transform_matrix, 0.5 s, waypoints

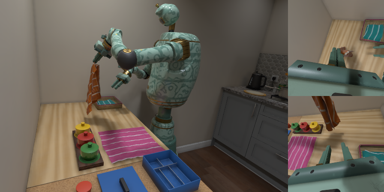R 381 -76 224, 63 44 -64, 57 -82 0, 33. L 506 39 412, 57 -29 -77, -80 -39 -45, 2. Base. Camera 352 1169 537, -15 -95 -28, -99 13 10
right matrix: 0.524 0.572 0.630 0.381 0.368 -0.820 0.439 -0.076 0.768 0.002 -0.641 0.224; gripper: 0.033
left matrix: 0.178 -0.804 0.568 0.506 -0.873 -0.395 -0.285 0.039 0.454 -0.445 -0.772 0.412; gripper: 0.002
base: 0.000 0.000 0.000

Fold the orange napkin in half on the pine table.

right matrix: 0.468 0.606 0.644 0.398 0.354 -0.796 0.492 -0.071 0.810 -0.002 -0.586 0.222; gripper: 0.030
left gripper: 0.005
